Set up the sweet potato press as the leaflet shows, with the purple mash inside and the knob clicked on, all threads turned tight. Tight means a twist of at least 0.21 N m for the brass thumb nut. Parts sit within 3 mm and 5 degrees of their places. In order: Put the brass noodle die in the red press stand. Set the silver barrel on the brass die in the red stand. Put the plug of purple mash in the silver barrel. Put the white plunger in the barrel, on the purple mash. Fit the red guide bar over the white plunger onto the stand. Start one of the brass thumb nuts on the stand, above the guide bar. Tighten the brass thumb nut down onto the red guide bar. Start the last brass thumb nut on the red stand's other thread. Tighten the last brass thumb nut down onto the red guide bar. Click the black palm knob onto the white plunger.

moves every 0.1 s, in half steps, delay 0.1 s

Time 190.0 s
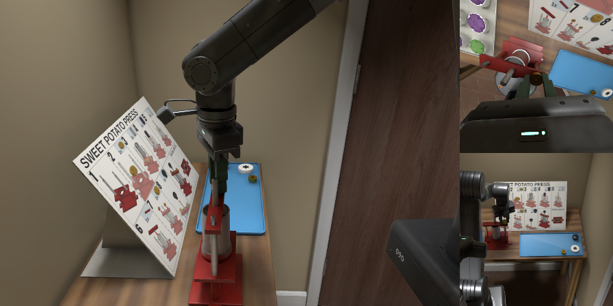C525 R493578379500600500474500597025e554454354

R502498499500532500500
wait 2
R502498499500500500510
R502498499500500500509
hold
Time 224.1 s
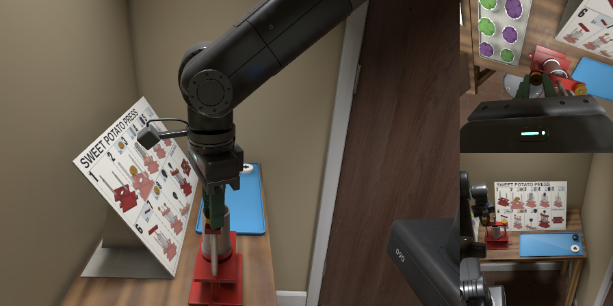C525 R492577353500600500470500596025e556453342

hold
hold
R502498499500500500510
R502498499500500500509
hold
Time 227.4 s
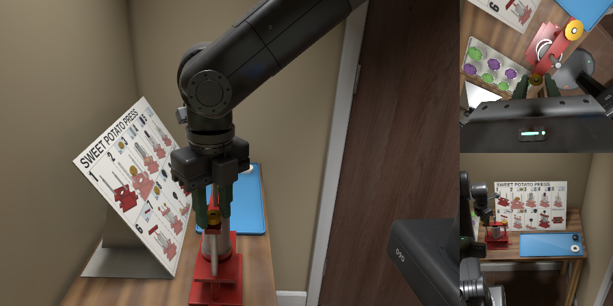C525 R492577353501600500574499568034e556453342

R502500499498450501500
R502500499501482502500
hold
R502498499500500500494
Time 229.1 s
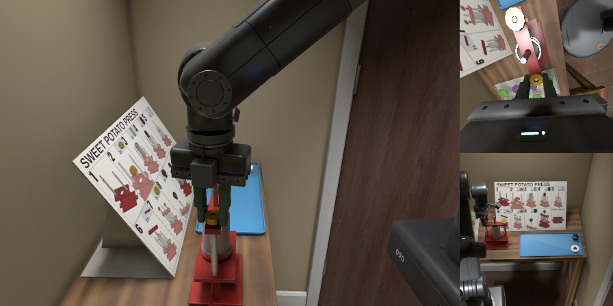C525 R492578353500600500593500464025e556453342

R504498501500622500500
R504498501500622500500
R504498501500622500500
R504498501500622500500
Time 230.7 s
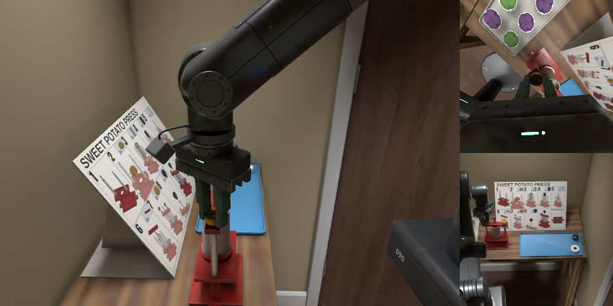C525 R492578353500600500429500571025e556453342

R502498499500586500500
R502498499500550500500
R502498499500518500500
hold
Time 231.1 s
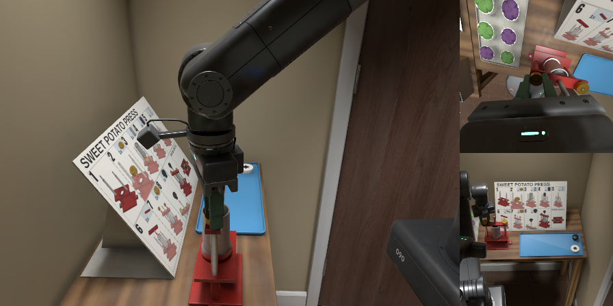C525 R492578353500600500473500596025e556453342

hold
R502498499500500500510
R502498499500500500509
hold
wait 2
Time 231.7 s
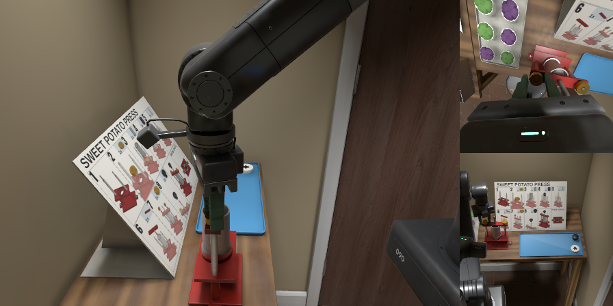C525 R492578353500600500473500596034e556453342

hold
R502498499500482500500
R502498499500450500500
R503498501500418500500
R503500501500396500500
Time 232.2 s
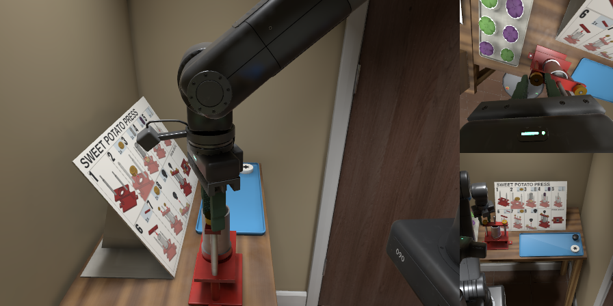C525 R492578353500600500458500591034e556453342

R502500499500384500500
R502498499500378500500
R502498499498378501500
R503498501498378501500
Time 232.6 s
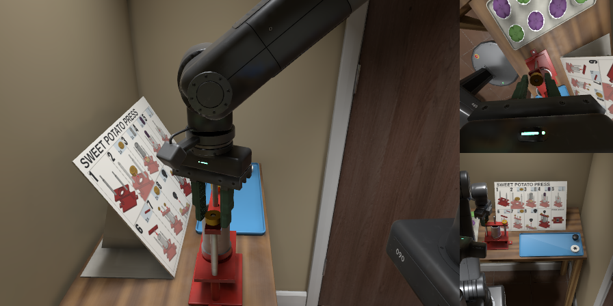C525 R492578353500600500405500531034e556453342

R503498501500378500500
R502498499500380500500
R502500499500380500500
R502500499500378500500
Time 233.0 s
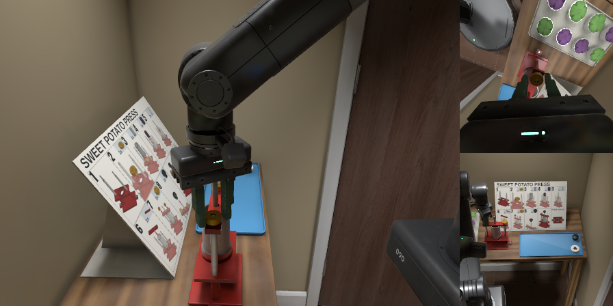C525 R492578353500600500416500446034e556453342

R503498501500378500500
R502498499500378500500
R502498499500378500500
R502500499500380500500
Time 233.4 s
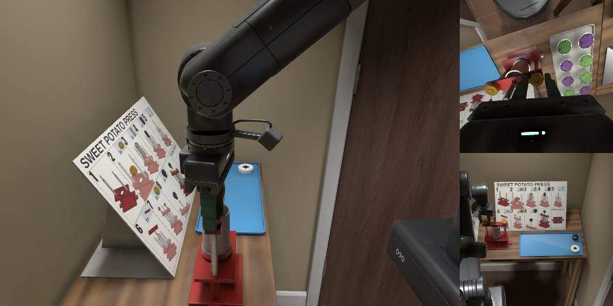C525 R492578353500600500489500401034e556453342

R503498501500380500500
R503498501500378500500
R502498499500378500500
R502500499500378500500
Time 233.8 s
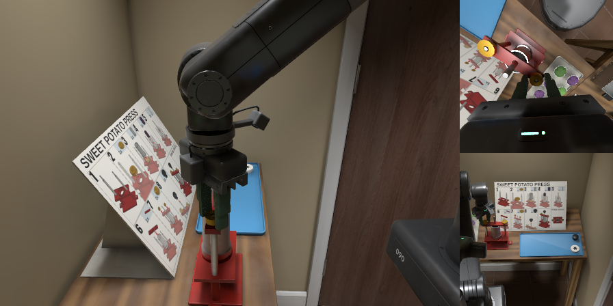C525 R492578353500600500570500429034e556453342

R502500499500378500500
R503498501500380500500
R502498499500380500500
R502498499498378501500
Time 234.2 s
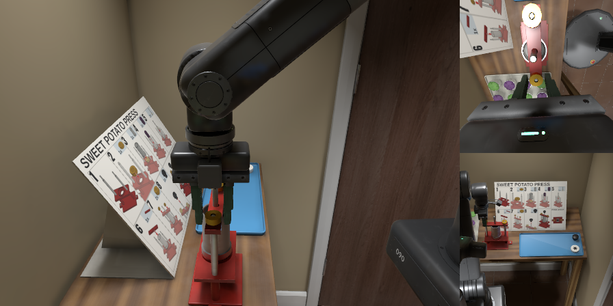C525 R492578353500600500600500510034e556453342

R502498499498386501500
R503498501500402500500
R503498501501432502494
R502500499500468500500
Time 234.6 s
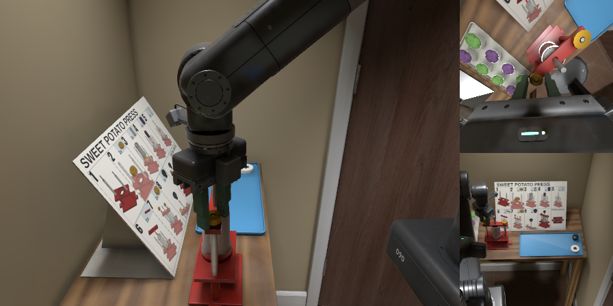C525 R492578353500600500561500579034e556453342

R502500499500492500500
hold
R503498501500500500494
hold
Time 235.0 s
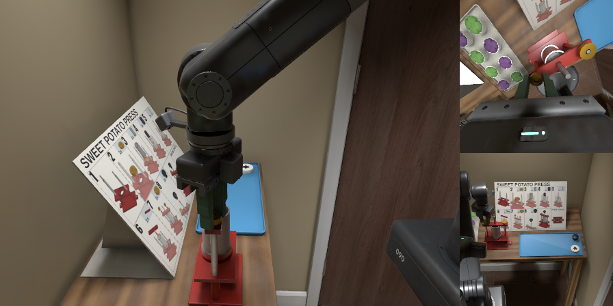C525 R492578353500600500549500587028e556453342

R503498501500500500494
hold
R502498499500518500500
R502498499500550500500
R502498499500582500500
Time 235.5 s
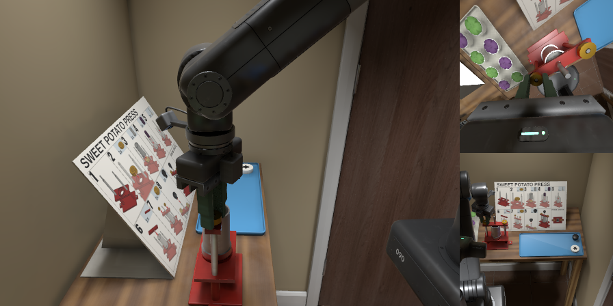C525 R492578353500600500553500585025e556453342

R503498501500606500500
R503498501500618500500
R503498501500622500500
R503498501500622500500
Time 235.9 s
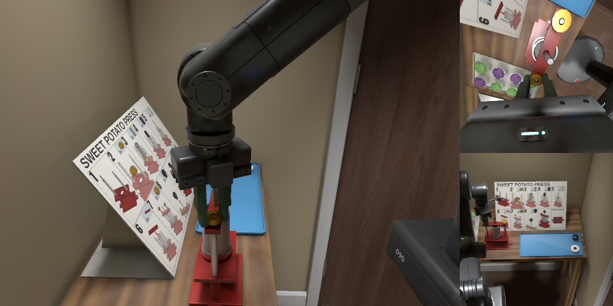C525 R492578353500600500596500529025e556453342

R503498501500620500500
R504498501500620500500
R504498501500622500500
R504498501500622500500
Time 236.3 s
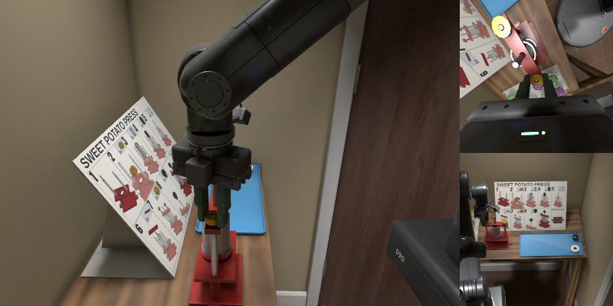C525 R492578353500600500583500444025e556453342

R504498501500622500500
R504498501500622500500
R504498501500622500500
R504498501500622500500
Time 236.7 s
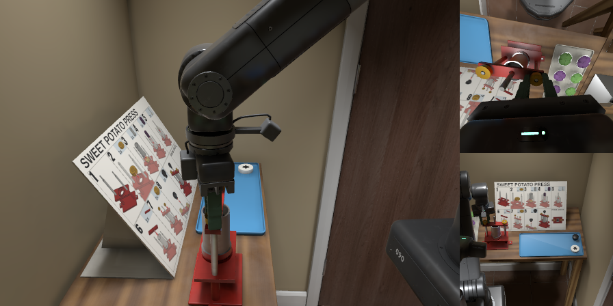C525 R492578353500600500509500400025e556453342

R504498501500620500500
R504498499500620500500
R504498499500622500500
R504498499500622500500
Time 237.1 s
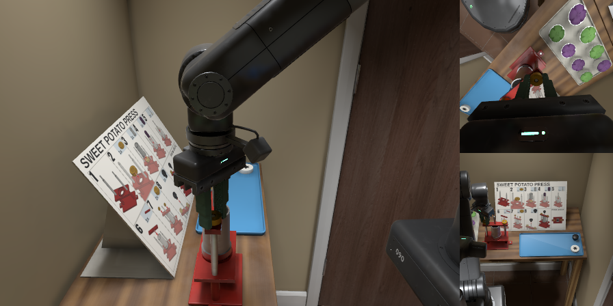C525 R492578353500600500428500430025e556453342

R504498499500622500500
R504498499500622500500
R504498499500622500500
R504498499500620500500
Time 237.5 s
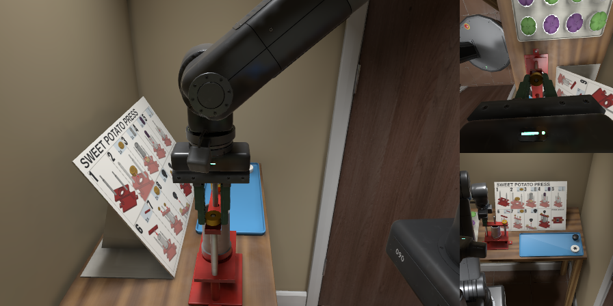C525 R492578353500600500401500512025e556453342

R504498499500620500500
R502498499500614500500
R502498499500598500500
R502498499500568500500
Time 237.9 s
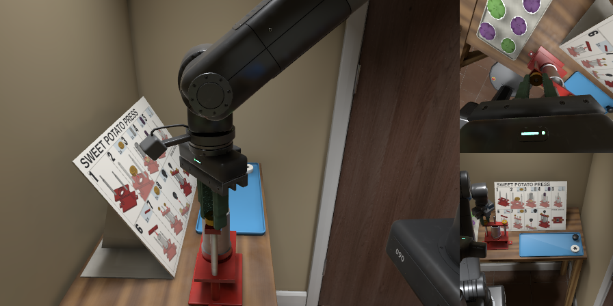C525 R492578353500600500445500584025e556453342

R502498499500532500500
hold
hold
R502498499500500500510
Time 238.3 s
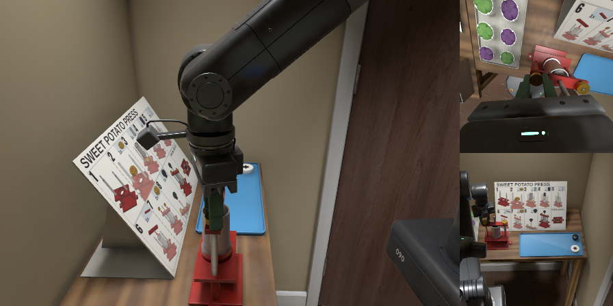C525 R492578353500600500473500596025e555453342

R502498499500500500509
hold
hold
R503498501500494500500
R503498501500466500500
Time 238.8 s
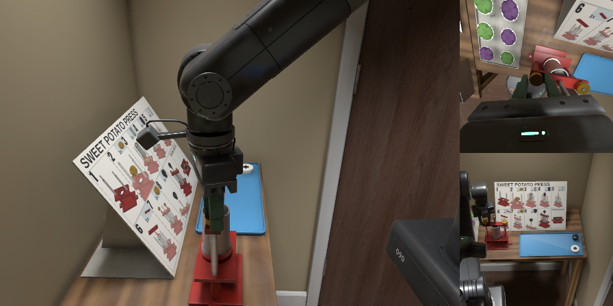C525 R492578353500600500473500596034e555453342

R502498499500434500500
R502498499500406500500
R502498499498388501500
R503500501498380501500
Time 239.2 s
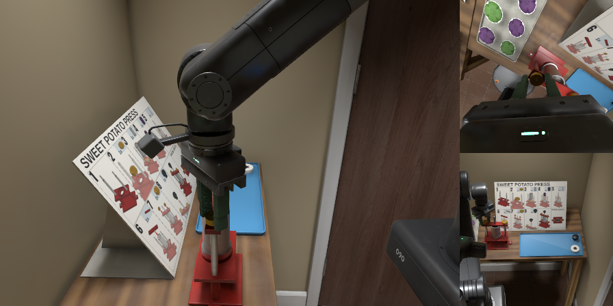C525 R492578353500600500435500576034e555453342

R503500501500380500500
R504498499500380500500
R504498499500378500500
R502498499500378500500
